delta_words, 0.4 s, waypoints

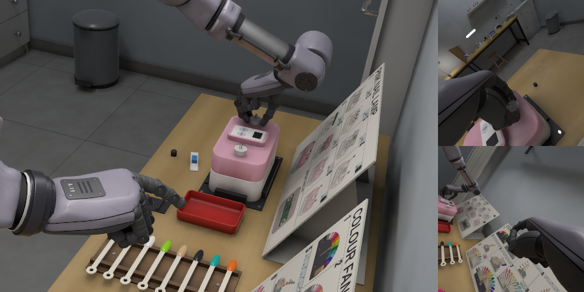R -51 467 530, 44 88 21, 79 -48 38, 0, tips 32 78 95, 26 110 122, 5 41 64, -11 37 59, -27 36 54. L 148 644 1158, 0 100 0, 86 0 -50, 20, tips 16 -30 124, 22 -65 125, 5 -64 125, -12 -43 56, -28 -40 50. Base. Camera 759, 5 53 85, 100 -10 0

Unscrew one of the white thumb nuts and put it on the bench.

Rt500501500i500500500m500500500r500500500l500500500 L right 0 cw 14 open 4t500502500i500497500m500497500r500500500l500500500 B500500500
